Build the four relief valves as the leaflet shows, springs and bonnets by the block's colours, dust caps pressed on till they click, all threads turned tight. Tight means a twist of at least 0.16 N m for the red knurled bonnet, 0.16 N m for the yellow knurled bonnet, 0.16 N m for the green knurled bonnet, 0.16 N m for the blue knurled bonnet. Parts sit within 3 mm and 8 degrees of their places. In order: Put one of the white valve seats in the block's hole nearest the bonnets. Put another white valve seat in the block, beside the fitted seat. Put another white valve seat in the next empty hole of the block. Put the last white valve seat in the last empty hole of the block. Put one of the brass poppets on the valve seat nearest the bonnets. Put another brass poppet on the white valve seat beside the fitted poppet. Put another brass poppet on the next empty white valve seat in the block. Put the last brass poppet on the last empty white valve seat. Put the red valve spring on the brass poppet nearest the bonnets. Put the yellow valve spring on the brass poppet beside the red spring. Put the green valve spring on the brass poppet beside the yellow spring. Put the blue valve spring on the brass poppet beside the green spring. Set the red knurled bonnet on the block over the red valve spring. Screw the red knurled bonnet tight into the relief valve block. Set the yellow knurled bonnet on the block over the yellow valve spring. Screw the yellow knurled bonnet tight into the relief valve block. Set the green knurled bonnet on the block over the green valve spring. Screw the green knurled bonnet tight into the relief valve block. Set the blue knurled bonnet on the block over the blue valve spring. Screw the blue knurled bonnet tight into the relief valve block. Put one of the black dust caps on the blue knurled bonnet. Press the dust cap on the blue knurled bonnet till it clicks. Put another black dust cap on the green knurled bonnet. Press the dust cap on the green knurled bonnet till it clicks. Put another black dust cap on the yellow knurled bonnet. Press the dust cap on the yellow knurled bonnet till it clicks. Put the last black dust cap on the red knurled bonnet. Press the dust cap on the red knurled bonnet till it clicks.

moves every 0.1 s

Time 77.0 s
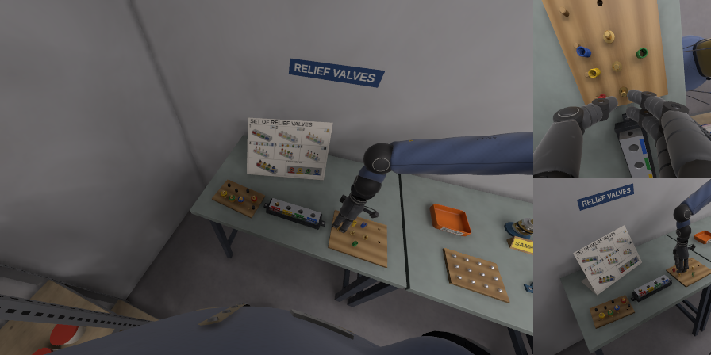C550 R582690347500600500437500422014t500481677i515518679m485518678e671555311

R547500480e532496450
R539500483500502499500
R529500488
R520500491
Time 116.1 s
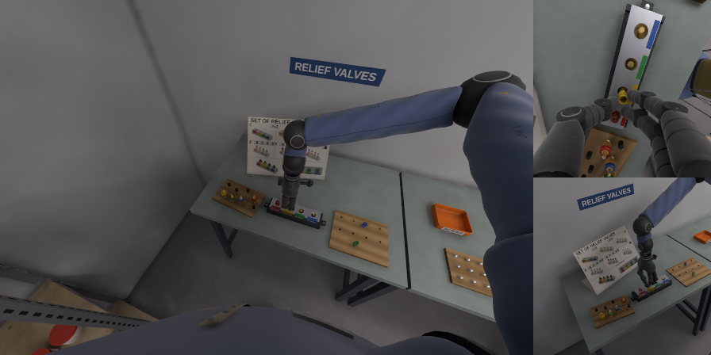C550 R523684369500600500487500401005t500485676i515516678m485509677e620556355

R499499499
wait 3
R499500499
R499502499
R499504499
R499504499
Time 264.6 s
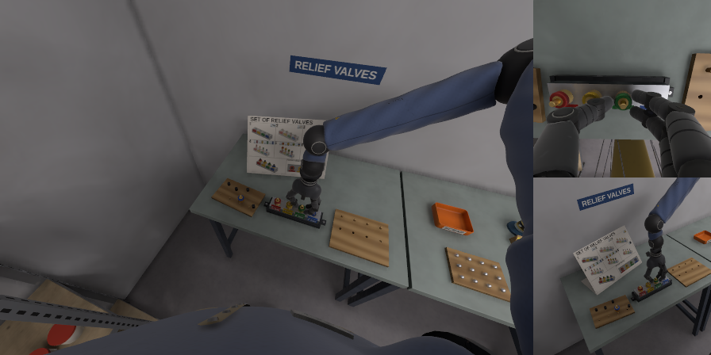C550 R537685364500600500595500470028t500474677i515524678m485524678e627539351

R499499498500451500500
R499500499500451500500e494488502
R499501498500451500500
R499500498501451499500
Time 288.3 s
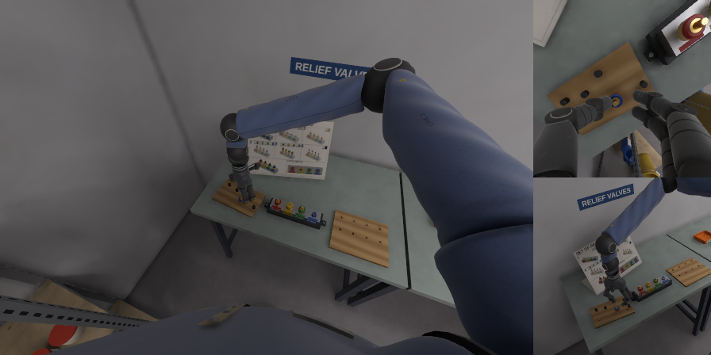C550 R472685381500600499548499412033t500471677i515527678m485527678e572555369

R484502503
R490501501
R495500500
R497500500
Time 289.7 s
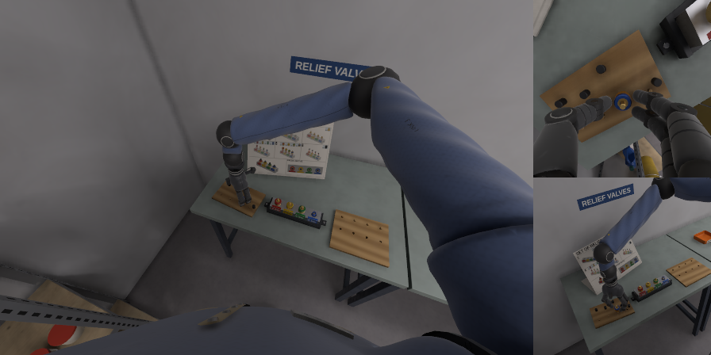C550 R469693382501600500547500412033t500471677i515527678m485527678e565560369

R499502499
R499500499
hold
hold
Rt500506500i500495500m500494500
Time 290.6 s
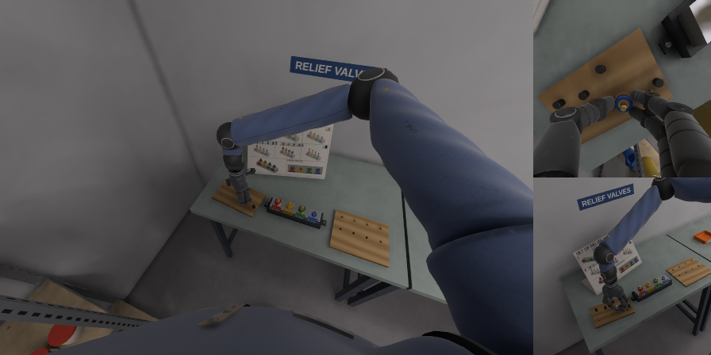C550 R469694382501600500548500412022t500477677i515522678m485522679e565560369

Ri500499500m500499499
Rt500506498i500499499m500496498
Rt500510497i500497498m500494498
hold
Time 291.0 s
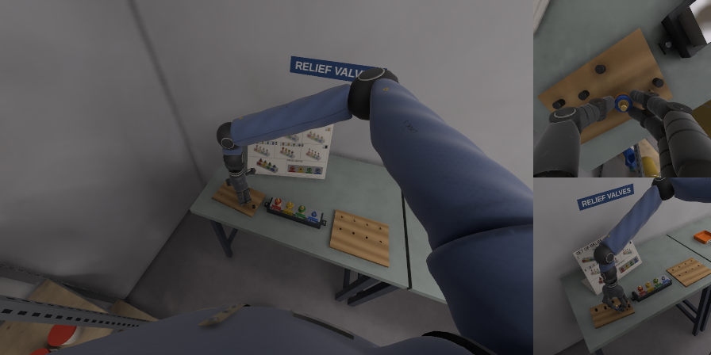C550 R469694382501600500548500412021t500478676i515521678m485521678e565560369

Ri500495498m500493498
R501495498500499500500t500507498
R505489496500498500500
R516484490500492500500
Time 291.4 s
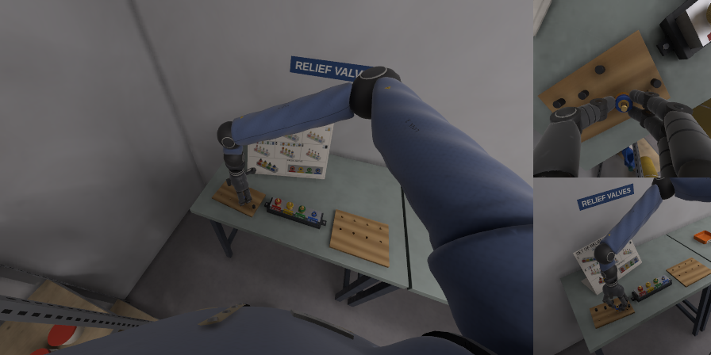C550 R470692382500600500549500413020t500478676i515521678m485521678e567559369

R532484481500482500500t500508498
R545486475500473499500t500509497i500494498m500492498e539476496
R552487471502466498500t500510497i500493498e540472494
R555487469503461497500e541471492
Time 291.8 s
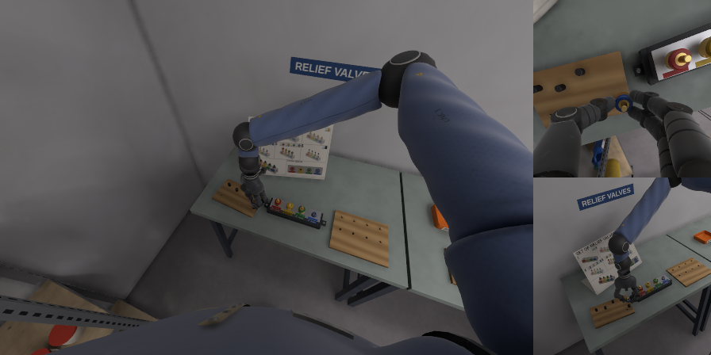C550 R488687372501600503577501436019t500479677i515521677m485521678e582549367

R556488470504459496500m500491497e541472490
R557487475505458496500e545471487
R557489478506458498500e556476481
R557489481505459499500e564480475
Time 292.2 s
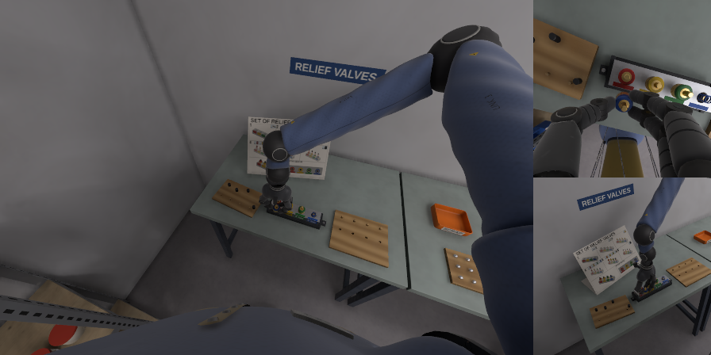C550 R513682362500599512600501493019t500479677i515521678m485521678e602537362

R554489485505463499500e566485471
R551489489505466500500e567486466
R547491491504469501500e564484462
R544491493503472501500e565488457
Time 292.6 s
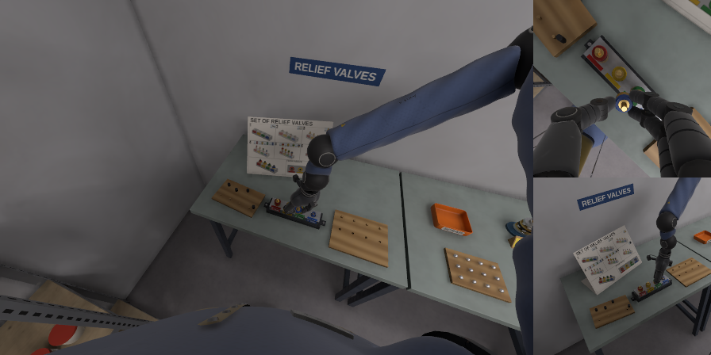C550 R534678357492598517590500543019t500479677i515521678m485521678e629530348

R542492494503474501500e565495453
R541495494502477501500e559499453
R537498495501481500500e550504457
R526502497500487500500e537515467
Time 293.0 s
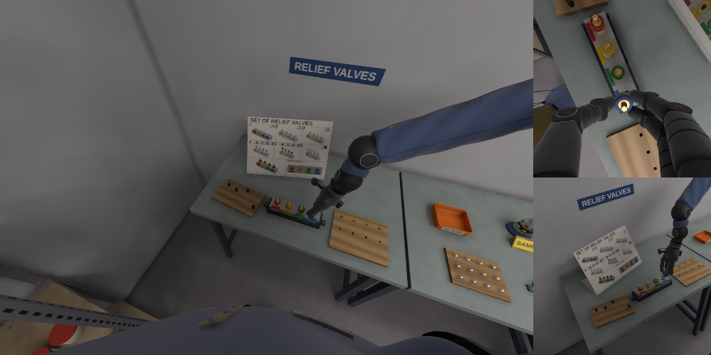C550 R551676355484597517571499571019t500479677i515521678m485521678e653528330

R515506498499493500500e528523476
R507506499500497499500e517522486
R502504499e511517491
Re506508495
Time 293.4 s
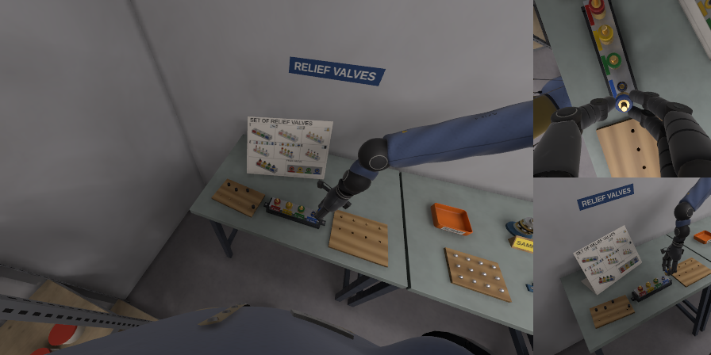C550 R556679355483597515566500575019t500479677i515521678m485521678e660536324

R499499499500500500500
hold
hold
hold
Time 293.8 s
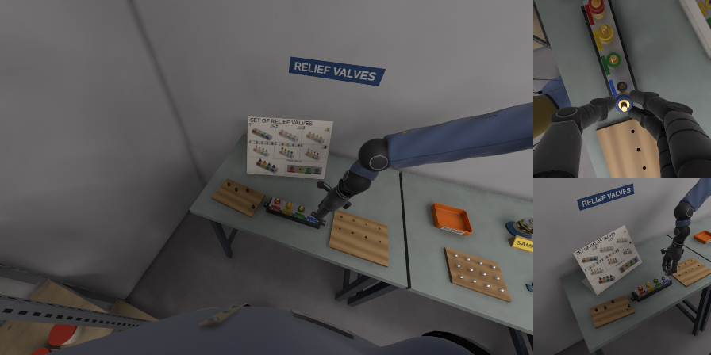C550 R556679355483597515566500576019t500479677i515521678m485521678e660537323

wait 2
R498499499
R496500499
R495501499e503510498
R494502500e503514498
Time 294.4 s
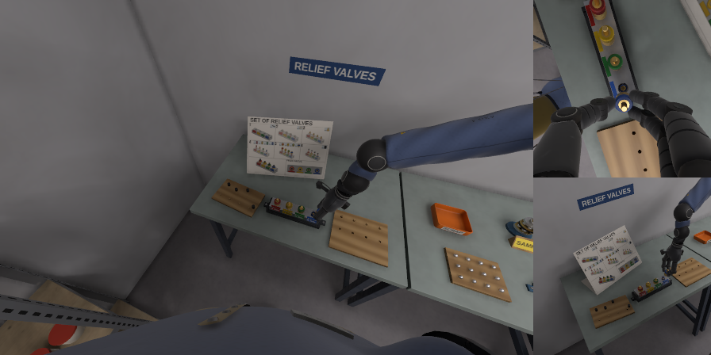C550 R555680355483597515566500576019t500479677i515521678m485521678e660538324

R495502500e502512499
R496503501e503511498
R496502502e503510498
R495502502e501509500
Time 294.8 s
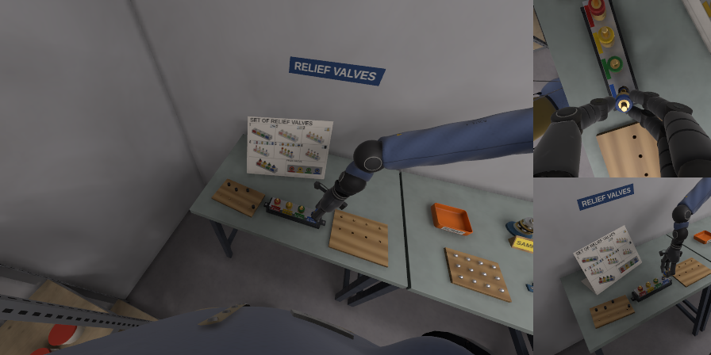C550 R553682356483597515566500575019t500479677i515521678m485521678e660543324

R495500502e500505500
R495499502e499501501
R495499502
R499499499
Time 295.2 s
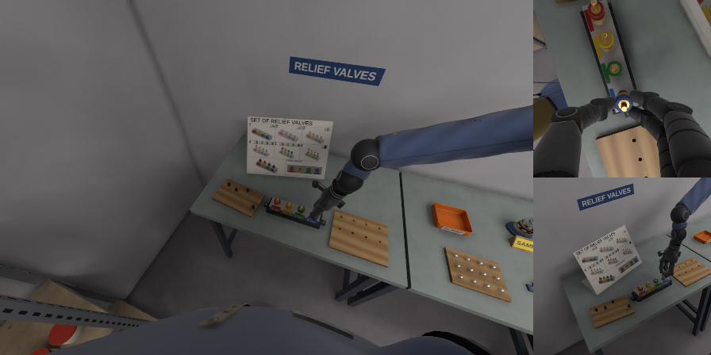C550 R552682357483597515566500576019t500479677i515521678m485521678e659543326

R501501496
hold
hold
hold
hold
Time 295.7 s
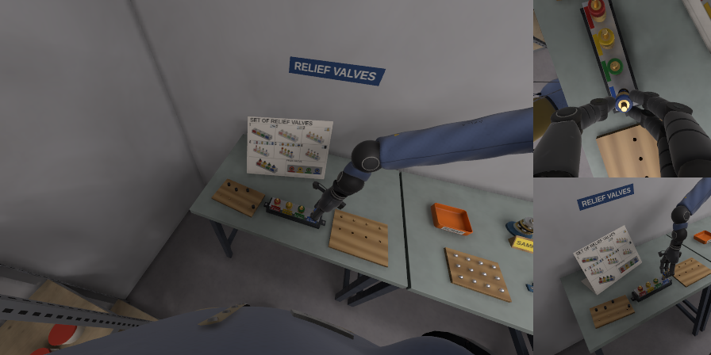C550 R553682356483597515566500575019t500479677i515520678m485521678e659544325

R499497499
R499496499
R499496500
R498498501
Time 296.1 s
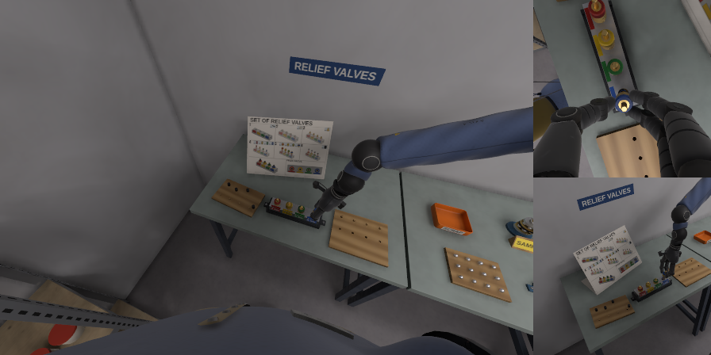C550 R553682357483597515566500576019t500479677i515520678m485521678e659543325

R497499501
R496499501
R496498502
R497498501
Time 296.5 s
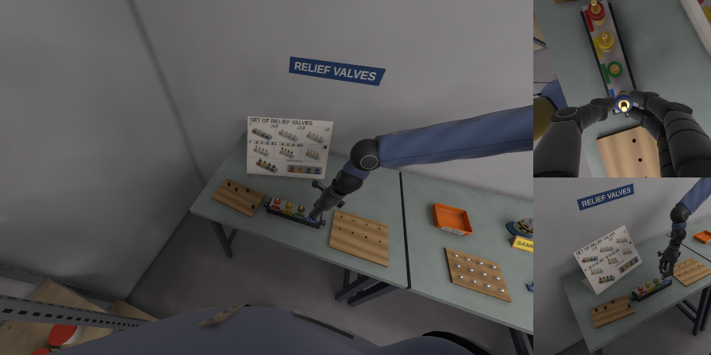C550 R552682358483597515566500576019t500479677i515520678m485521678e658543326

R498499500
R498500500498500498500
R497500501495500495500
R496500502493500492500
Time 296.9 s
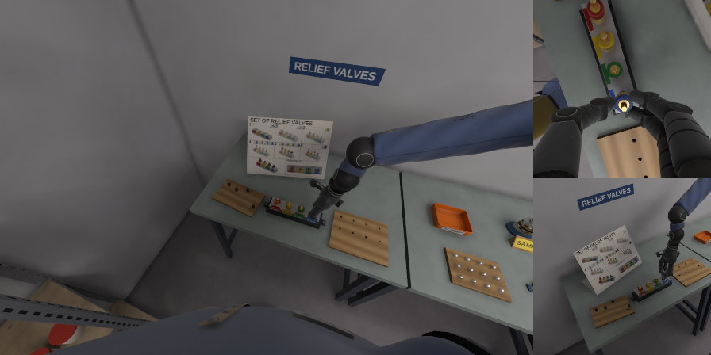C550 R551682358486598512566500576019t500479677i515520678m485521678e654542330

R495500502492500491500
R495501502493500491500
R496501501494500492500
R498502499496500495500
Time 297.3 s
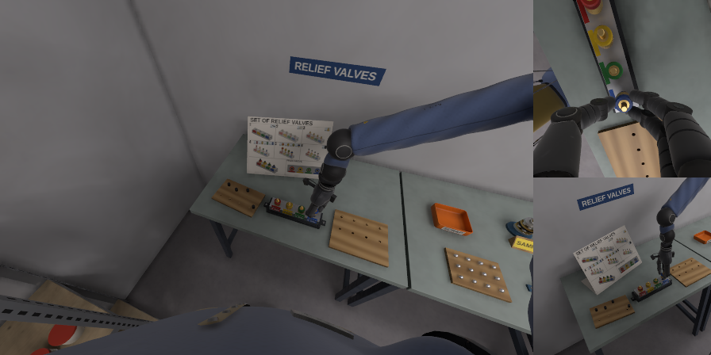C550 R551683359498600501565500576019t500479677i515520678m485521678e642539341

R499502499
R500503499
R499503499
R498503499
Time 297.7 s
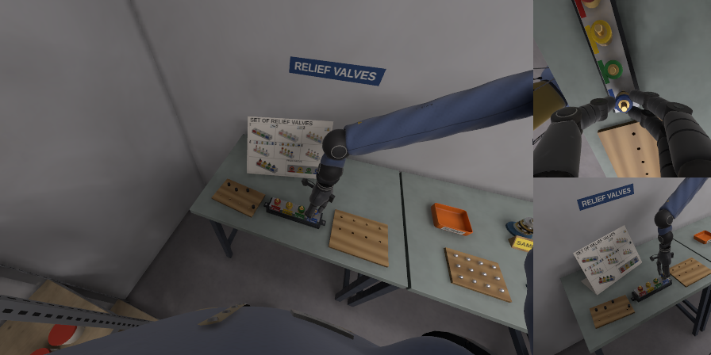C550 R551685359500600500565500576019t500479677i515520678m485521678e640540342

R498502500
R498501499
hold
hold
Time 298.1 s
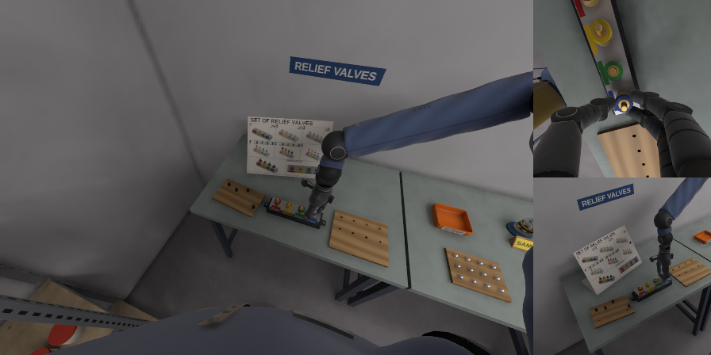C550 R550686359500600500565500576019t500479677i515521678m485521678e640541342

R499498499
R499498499500502500500
R499498500500511500500
R499498500500522500500
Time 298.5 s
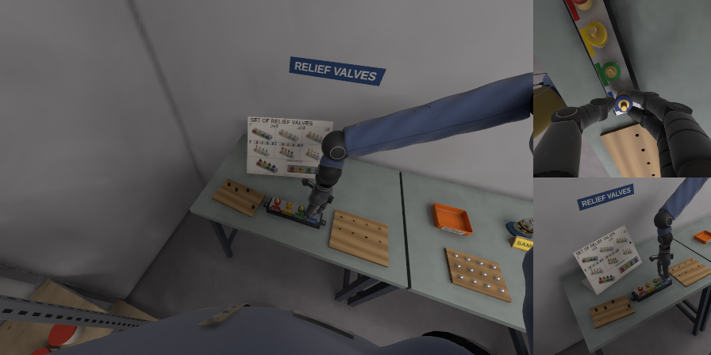C550 R550686359500600500573500568019t500479677i515520678m485521678e640541342

R500498500500535500500e506506496
R500499500500544500500
R499498500500549500500
R499498500500550500500e506511496
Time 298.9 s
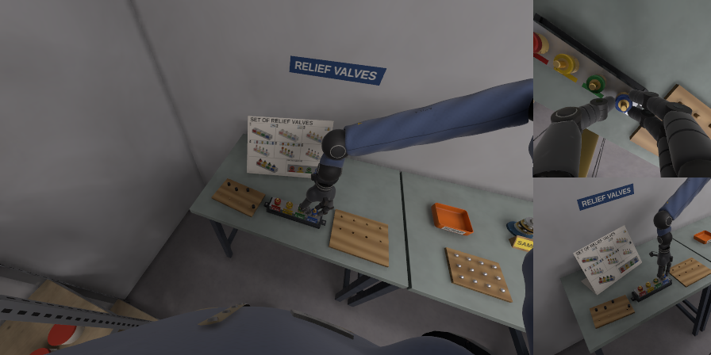C550 R550686359500600500600500509019t500478677i515520678m485520678e642545341

R500499500500550500500
R500498500500549500500
R500498499500550500500
R500498499501549500500
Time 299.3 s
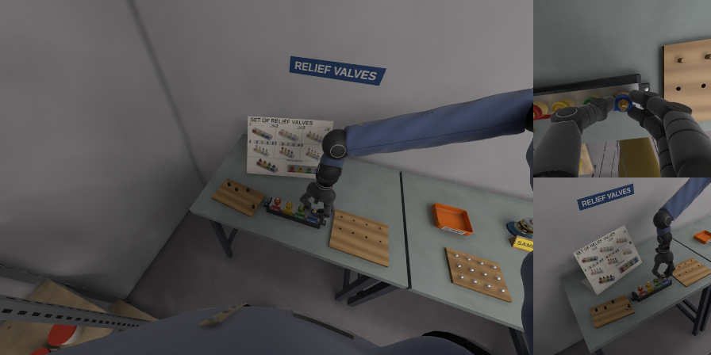C550 R550686359500600500580500440019t500478677i515520678m485520678e644550340

R500498499501549500500e505505497
R500498499500550500500
R500498499499550500500m500493498
R500498499500549500500e506511495
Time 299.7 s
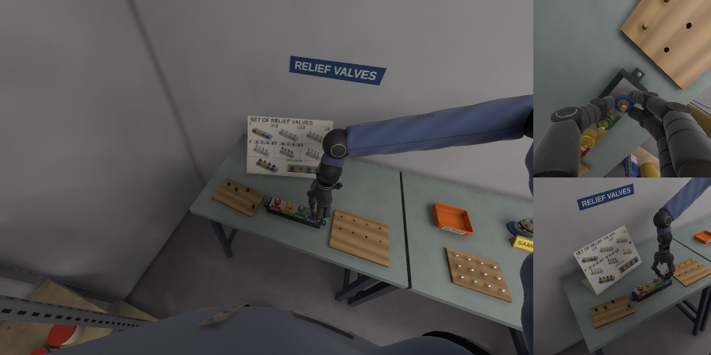C550 R551686360500600500520500402019t500478677i515520678m485520678e646553338

R500498499500549500500
R500498498500550500500e505507496
R500498498500550500500
R500498498500550500500
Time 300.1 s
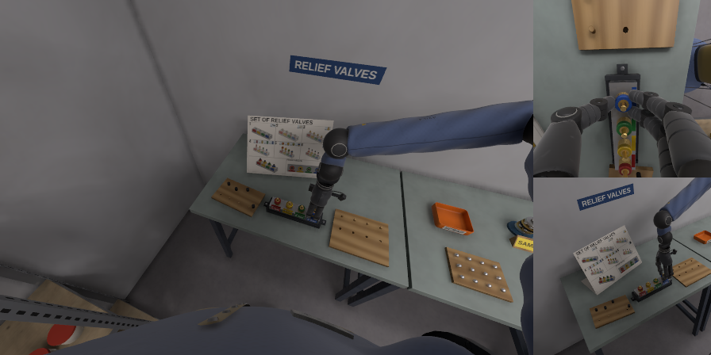C550 R551685360500600500449500414019t500478677i515520678m485520678e647556337

R500498498500550500500e506508495
R499498498500550500500
R499498498500549500500
R499498498500550500500e504508496
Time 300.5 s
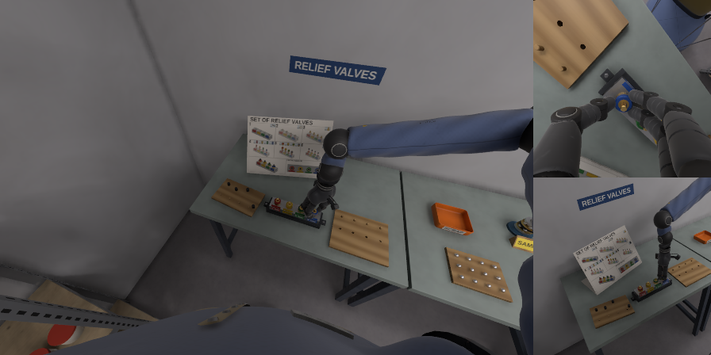C550 R551685359500600500404500470019t500478677i515520678m485521678e648560336

R499498499500550500500
R499498499500549500500e504508496
R499498499500550501500
R499498499500549501500e504507495
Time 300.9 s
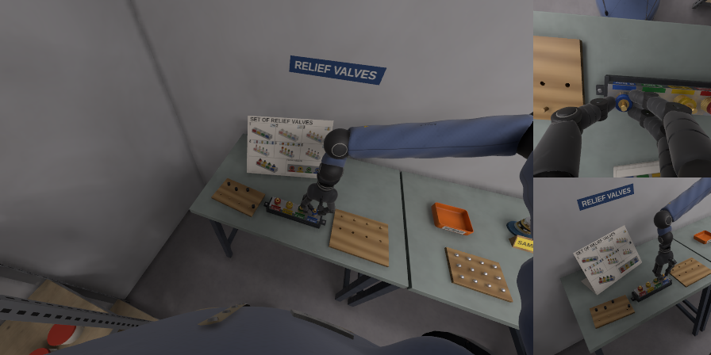C550 R551685359500600500409500542019t500479677i515520678m485520678e649563334

R499498499500548500500
R498498499500548500500
R498498499500548500500e504507496
R498498499500546500500e503500498
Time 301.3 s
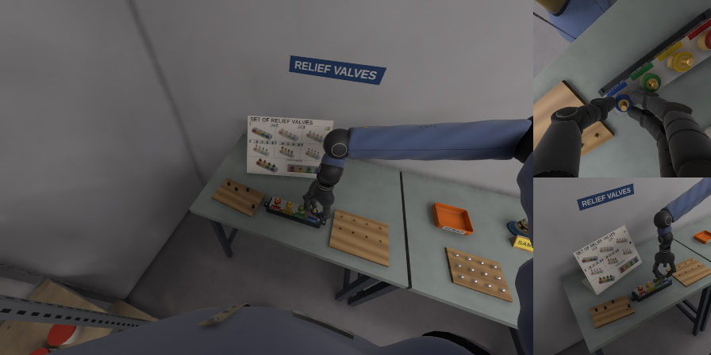C550 R551685359500600500458500591019t500479677i515520678m485520678e650566334

R498498499500540500500e498488503
R499497499500531500500e500487502
R499497500500517500500
hold
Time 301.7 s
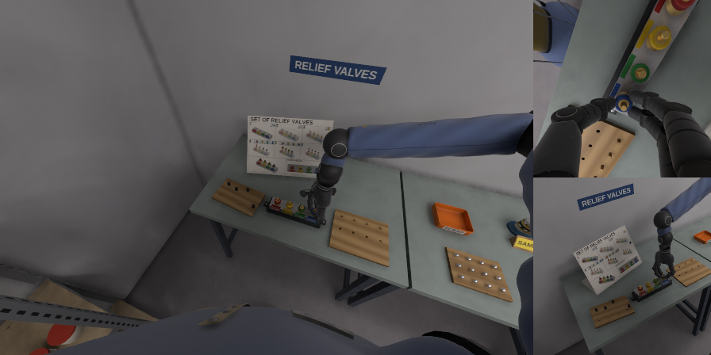C550 R551685359500600499494501600019t500478677i515520678m485520678e649563335

R499498499501501500500
R499498499
hold
Rt500507497i500495498m500495498
R499497499500499500500t500502499i500499499m500498499
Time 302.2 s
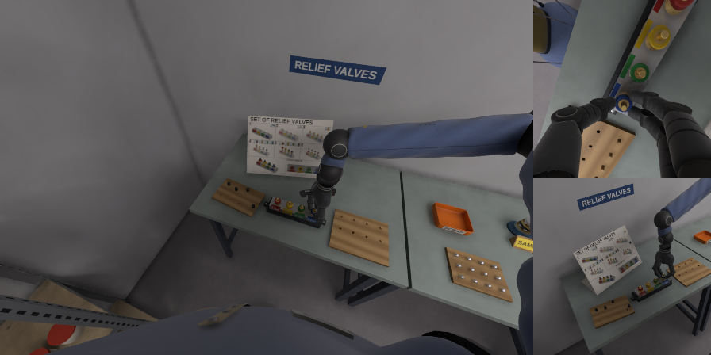C550 R551685359500600500494500600019t500478677i515520678m485520678e649563335

R499497499500496500500t500499500i500501500m500501500
R499496499500487500500t500498500i500502500m500502500
R500495499500477499500t500497500i500503500m500503500
R500495499500465499500t500497500i500503500m500503500e500490501
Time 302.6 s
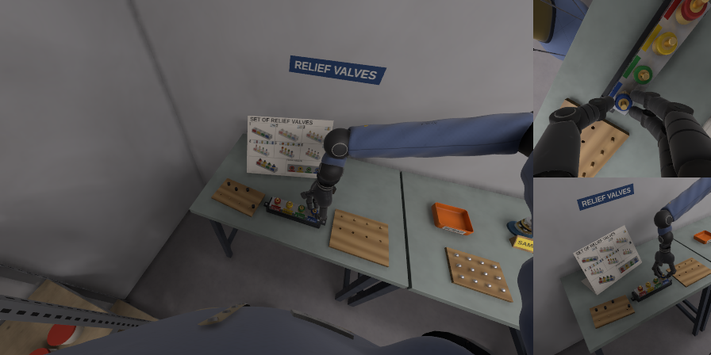C550 R551684359500600500476500597024t500476677i515523678m485523678e649562335

R499497500500456500500e501490500
R499498500500452500500
R499499499500451499500
R499498500500451499500e499492502
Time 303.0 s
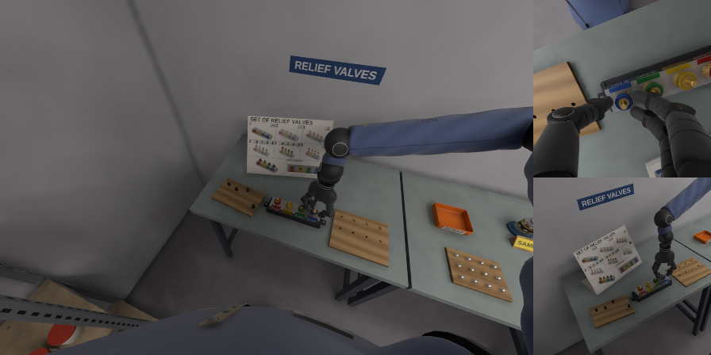C550 R551684359500600500420500560029t500474677i515525678m485525679e648559336

R499499500500451500500
R499499500500451500500e500493500
R499499499500452499500
R499498500501452499500
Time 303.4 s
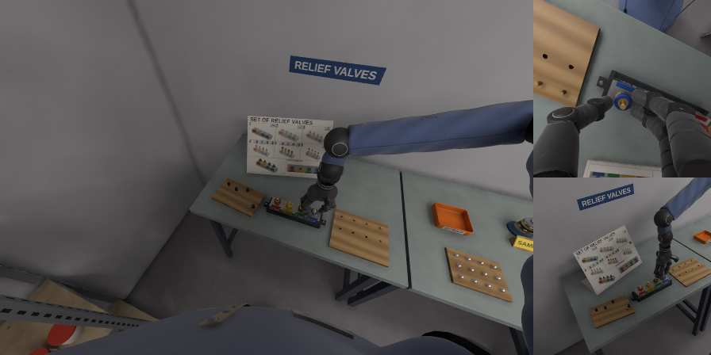C550 R551684359500600500400500492029t500474677i515525678m485525679e647555337

R499499500500451500500
R499500500500451500500
R498501499500452499500
R498501499500452499500
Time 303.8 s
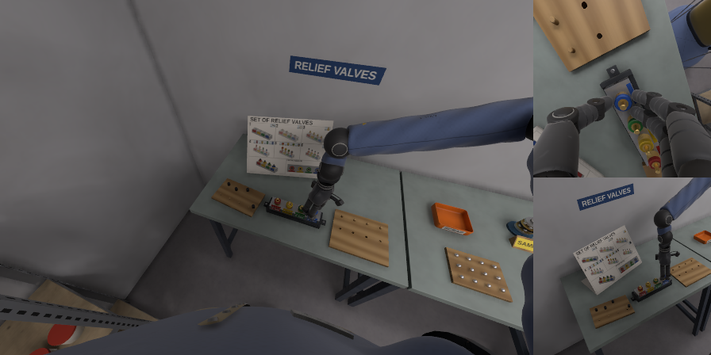C550 R551685360500600500430500428029t500474677i515525678m485525679e646554338

R498500500500452500500e495485505
R498500500500451500500
R497498500501451500500e496487503
R498499498501451500500
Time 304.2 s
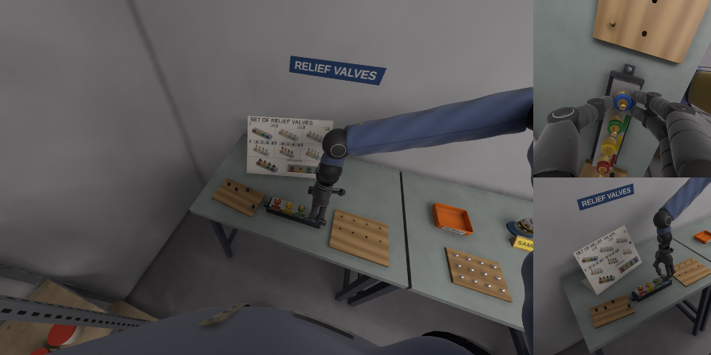C550 R551685360500600500494500400029t500474677i515525678m485525679e644548340

R499498499500451500500e498491501
R499498499500452499500
R498497499500452499500e496488503
R497496498500451500500
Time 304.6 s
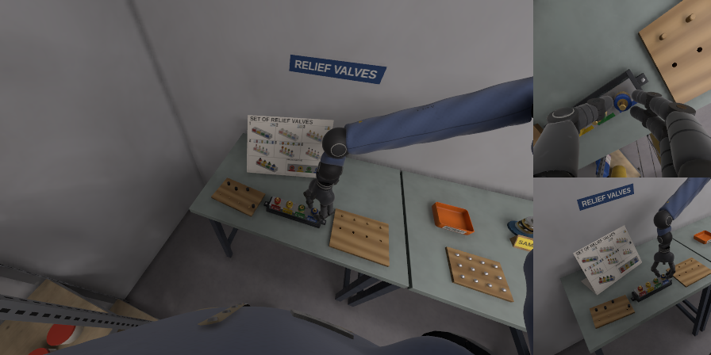C550 R551684360500600500562500422029t500474677i515525678m485525679e641543341

R498497498500452500500
R499498498500452500500e497492501
R499498499500451500500
R499499499500451499500e497491502
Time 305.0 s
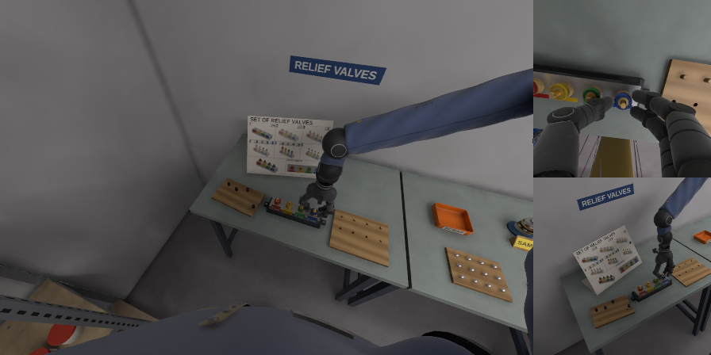C550 R551684359500600499598500482029t500474677i515525678m485525679e640539342

R499499499501452500500e495489502
R499499499501452500500
R499500498500451500500
R500501498500454499500e500501500
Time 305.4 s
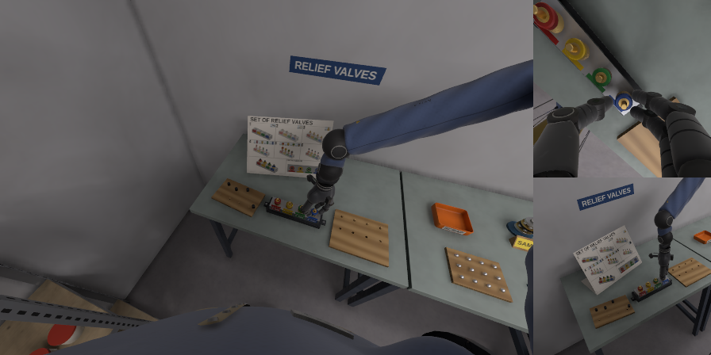C550 R551685359500600500586500551029t500474677i515525678m485525679e637535344

R500500499500461499500e506511497
R499499499500472500500
R499499499500486500500
R499499499500496500500
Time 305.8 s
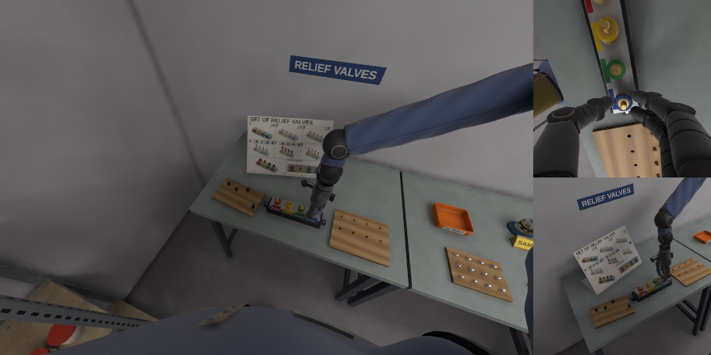C550 R551685359500600500557500582029t500474677i515525678m485525679e638536343

hold
hold
Rt500506499i500495500m500494499
R499499499500501500500
